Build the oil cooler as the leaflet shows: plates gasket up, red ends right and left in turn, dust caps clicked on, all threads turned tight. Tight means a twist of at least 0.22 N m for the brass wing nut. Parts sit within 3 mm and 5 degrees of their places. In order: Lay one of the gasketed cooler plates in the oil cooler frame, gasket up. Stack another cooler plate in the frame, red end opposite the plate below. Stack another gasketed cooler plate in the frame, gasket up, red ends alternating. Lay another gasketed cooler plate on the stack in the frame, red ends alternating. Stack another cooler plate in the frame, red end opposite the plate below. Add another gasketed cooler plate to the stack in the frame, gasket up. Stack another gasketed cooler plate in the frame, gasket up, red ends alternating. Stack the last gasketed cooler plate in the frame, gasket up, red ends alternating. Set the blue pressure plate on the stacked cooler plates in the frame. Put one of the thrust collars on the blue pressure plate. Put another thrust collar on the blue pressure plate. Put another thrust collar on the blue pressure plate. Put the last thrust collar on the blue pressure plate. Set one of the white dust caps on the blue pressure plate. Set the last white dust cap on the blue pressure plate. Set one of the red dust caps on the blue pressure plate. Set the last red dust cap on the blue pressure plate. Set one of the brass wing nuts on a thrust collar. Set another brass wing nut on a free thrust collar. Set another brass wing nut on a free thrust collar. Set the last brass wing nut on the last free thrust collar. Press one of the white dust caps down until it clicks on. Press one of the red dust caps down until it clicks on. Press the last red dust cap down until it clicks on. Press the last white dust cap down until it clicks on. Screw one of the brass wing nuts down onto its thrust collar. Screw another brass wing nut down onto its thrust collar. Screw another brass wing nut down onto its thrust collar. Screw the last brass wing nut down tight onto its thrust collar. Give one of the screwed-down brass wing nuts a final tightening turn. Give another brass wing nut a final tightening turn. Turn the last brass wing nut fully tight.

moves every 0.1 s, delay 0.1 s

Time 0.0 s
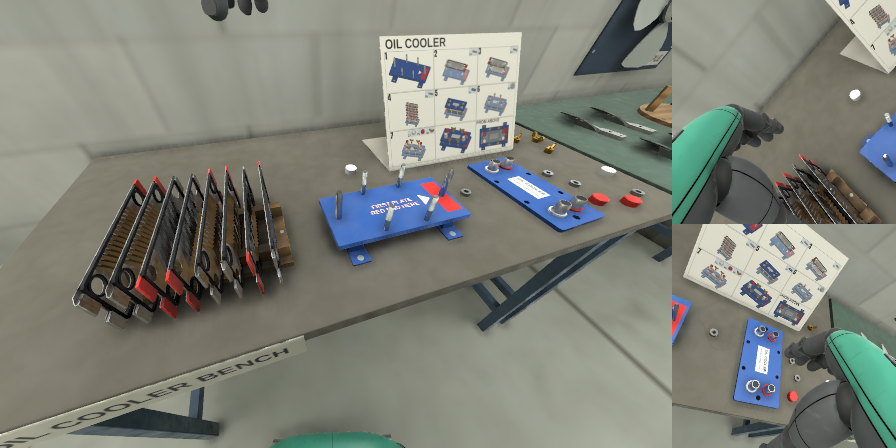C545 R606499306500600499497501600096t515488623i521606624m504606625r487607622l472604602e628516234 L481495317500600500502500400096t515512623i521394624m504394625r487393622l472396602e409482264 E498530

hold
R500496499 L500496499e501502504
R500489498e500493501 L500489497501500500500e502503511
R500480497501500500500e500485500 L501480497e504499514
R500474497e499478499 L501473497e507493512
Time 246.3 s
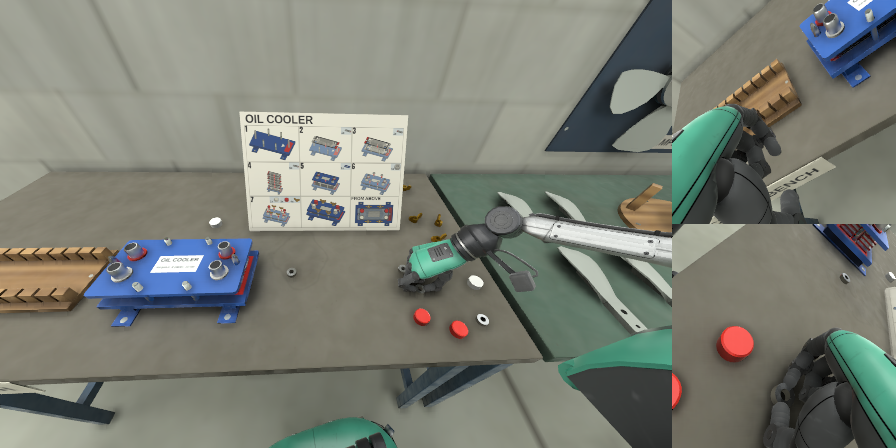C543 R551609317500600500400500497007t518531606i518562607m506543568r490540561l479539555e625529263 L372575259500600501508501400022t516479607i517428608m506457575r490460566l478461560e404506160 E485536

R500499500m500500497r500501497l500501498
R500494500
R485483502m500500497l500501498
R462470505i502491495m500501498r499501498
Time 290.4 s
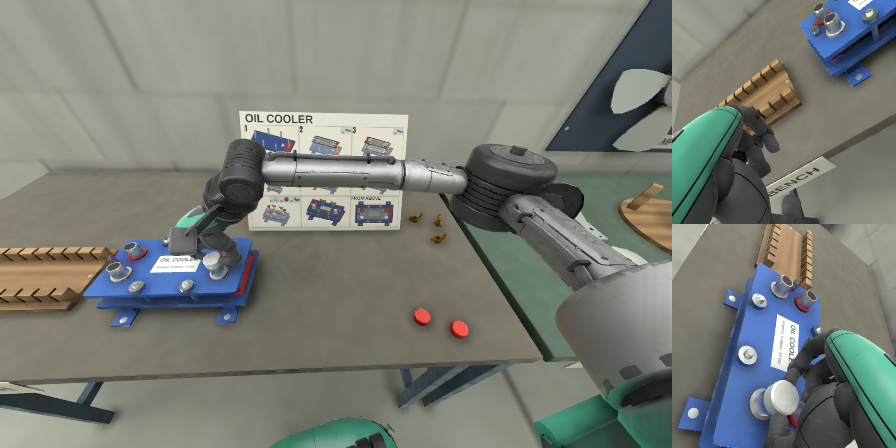C543 R448582315500600500402500522016t516522606i518562608m507544564r490543557l478541552e556537314 L372574259500600500508500400028t516483607i516424607m507456574r490460566l478461560e406495164 E485536

R500505500
R500504500
R500503500
hold
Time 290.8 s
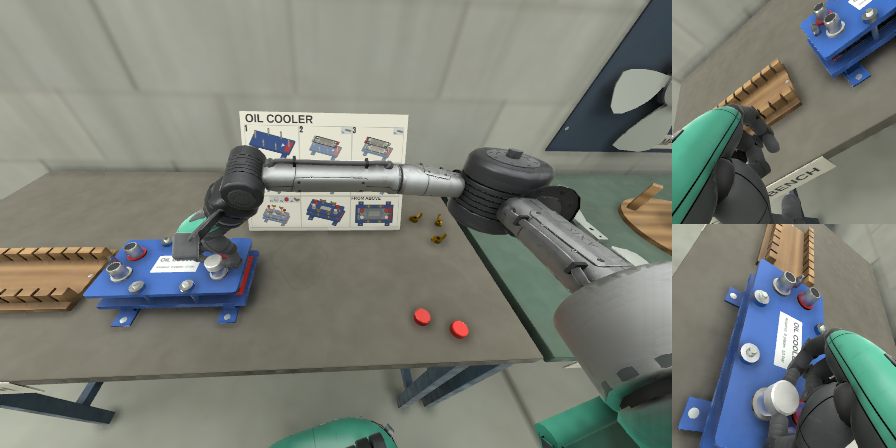C543 R448584315500600500402500522016t516522606i518562608m507544564r490543557l478541552e556537314 L372574259500600500508500400028t516483607i516424607m507456574r490460566l478461560e406495164 E485536

hold
hold
R500502500 L511500525500506500500
R500504500i500497499 L522500551500513500500
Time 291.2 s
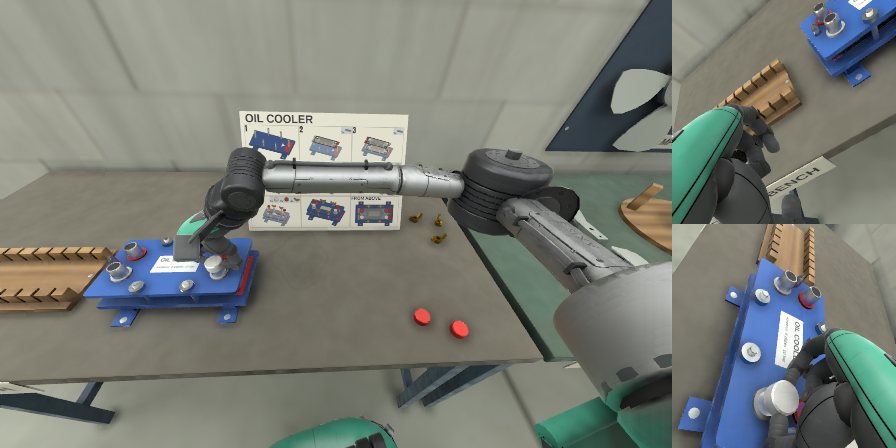C543 R448584315500600500402500522016t516522606i518562608m507544564r490543557l478541552e556538315 L374574262500600500505500400028t516483607i516424607m507456574r490460566l478461560e403495167 E485536

Rt500501500i500499500 L528501564499516500500
Rt500499500i500501500 L527501564500516500500e459513547
Rt500498500i500501500 L528500563501516500500e461524549
Rt500497500i500502500 L528500560501515500500
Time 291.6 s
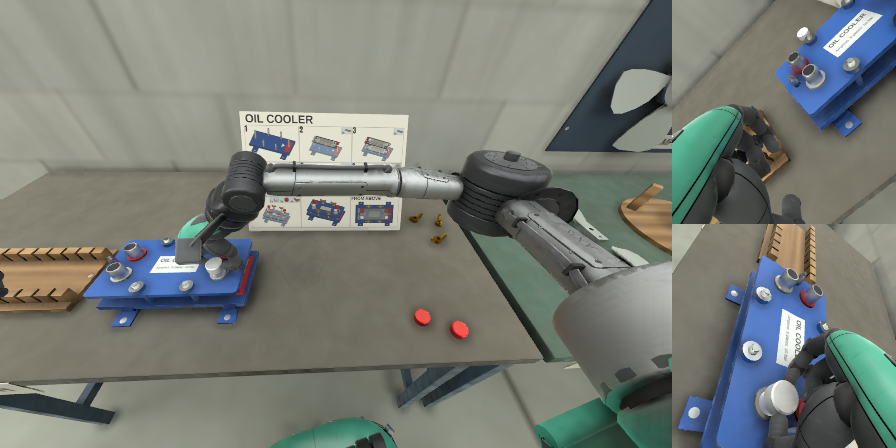C543 R448585315500600500402500522018t516521607i518563608m507544564r490543557l478541552e556538314 L385575288500600499482499402028t516483607i516424607m507456574r490460566l478461560e386501185 E485536

R501499500t499497500i500502500 L521500547501512500500
Rt499495501i499508499m500500502r500499501l500500501 L514499534501508500500
R500497499t499494503i498512499m500499505r500498504 L512499525501506500500
R500497499t500497501m500499507r500500504l500498505 L511500523501506500500
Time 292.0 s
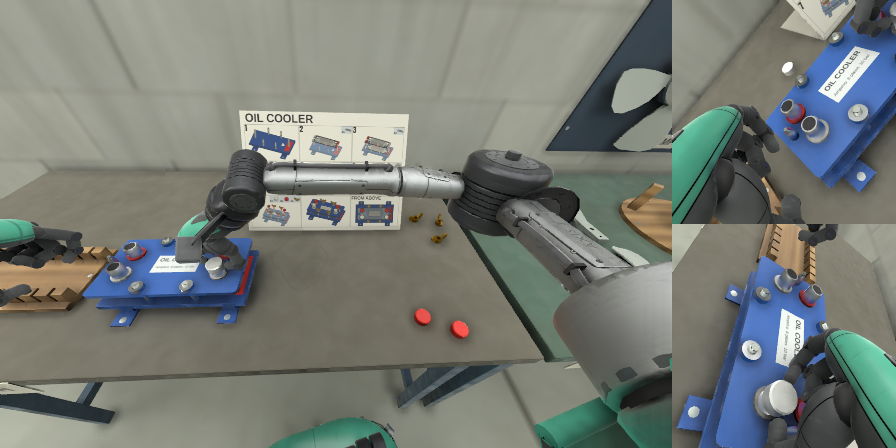C543 R448585315500600500402500522026t515516608i517570607m507544566r490542558l478541553e556538314 L393574304500600499468499405028t516483607i516424607m507456574r490460566l478461560e376520199 E485536

R500497499t501501499i499506500m500499507r500500504 L509500523501506500500e496580530
R500493500t501503498m500500505r500500503l500500503 L512501532500507500500e505578546
R500487500l500500503 L520499545500511501500
R510484500500498500500m500501502r500500502 L526501554500513501500
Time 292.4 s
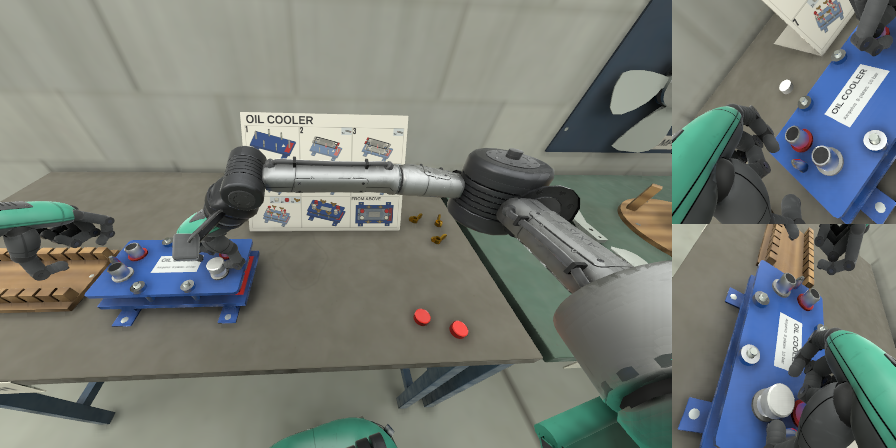C543 R448582315500600500402500522028t516517607i516576607m507543573r490542563l478540557e556537315 L398575318501600499458500409028t516483607i516424607m507456574r490460566l478461560e378552218 E485536

R534482497500493500500r500500502e533491498 L527505558501514501500
R556483493500488500500l501500501e554493494 L528511558501515501500
R565485491500486500500r500499501e562497488 L528519557501515501500
R566490491499485500500r500499501e563501481 L526527555501514501500
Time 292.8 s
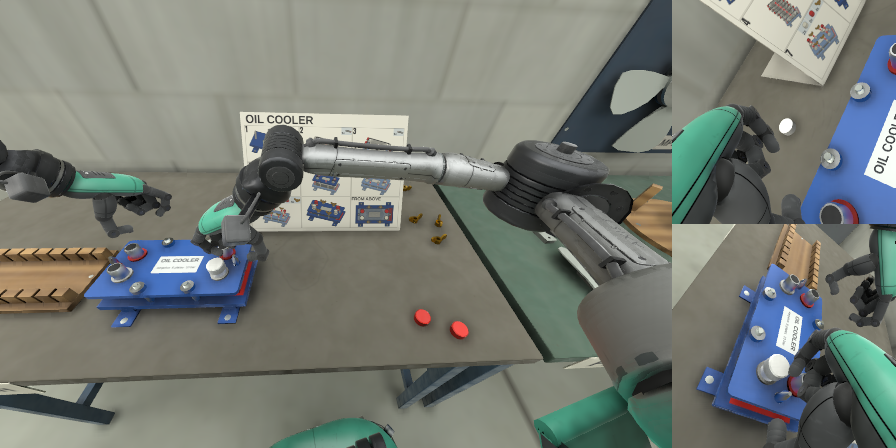C543 R467575312500600501400500508028t516517607i516576607m507544574r490541565l479539559e575534312 L408579341500600499440499420028t516483607i516424607m507456574r490460566l478461560e389559246 E485536

R566495491499485500500 L523531554501513500500
R566499491499485499500r500499501 L520532550501512500500
R567500491500485499500 L518530543501511501500
R566503491500485499500 L514525534502508501500
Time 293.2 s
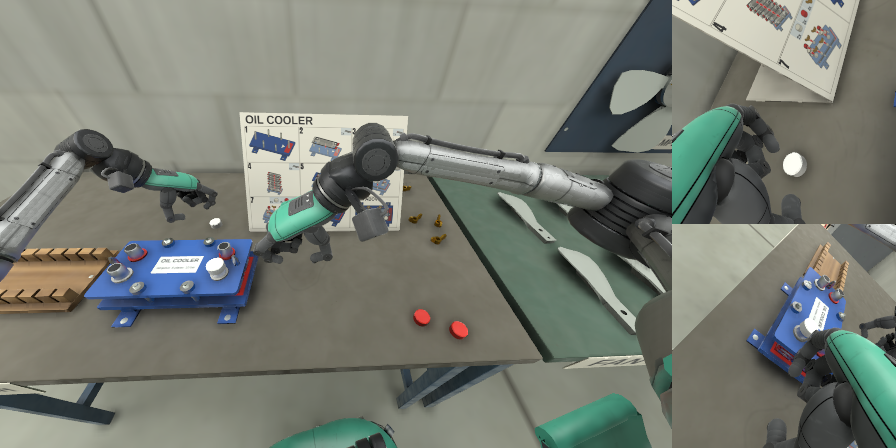C543 R490574309499600500401499489028t516517607i516576607m507544574r490540566l479539559e594535303 L417591360500600498428499431028t516483607i516424607m507456574r490460566l478461560e401558263 E485536

R565510491499485499500 L508521520502505501500
R562518491499486499500 L502516509
R560525492499486499500 L498509503
R558530492499486499500
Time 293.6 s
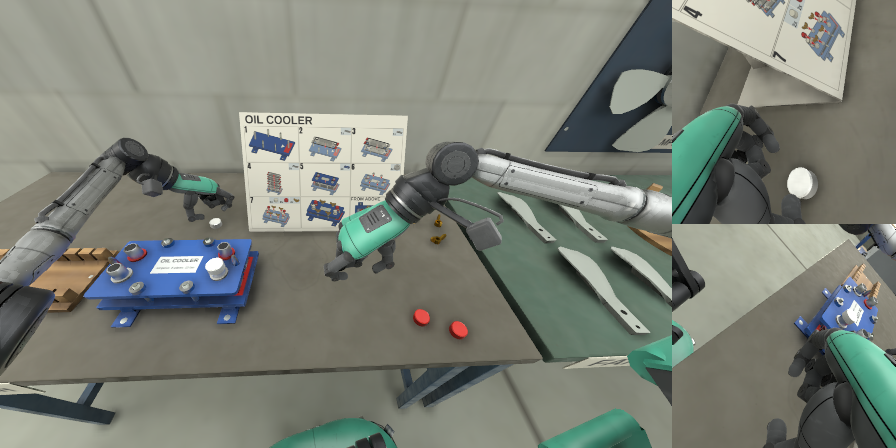C543 R520581305499600501406499467028t516517607i516576607m507544574r490540566l479539559e617534280 L420599368500600499423499436028t516483607i516424607m507456574r490460566l478461560e412553273 E485536

R558532492499487499500
R555530493500488499500
R548526494500489499500
R536522495499491499500
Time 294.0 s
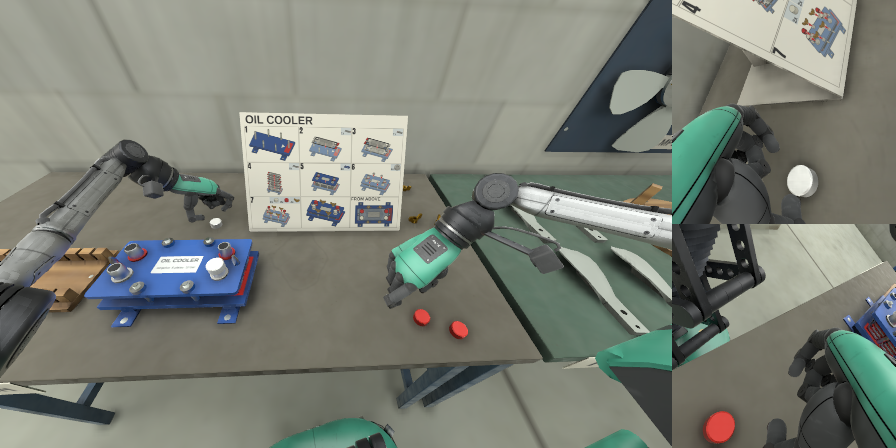C543 R542593302499600501413500451028t516517607i516576607m507544574r490540566l479539559e624530264 L420599368500600500423499436028t516483607i516424607m507456574r490460566l478461560e412553273 E485536

R521519497499495499500
R509515499
R503508500
hold
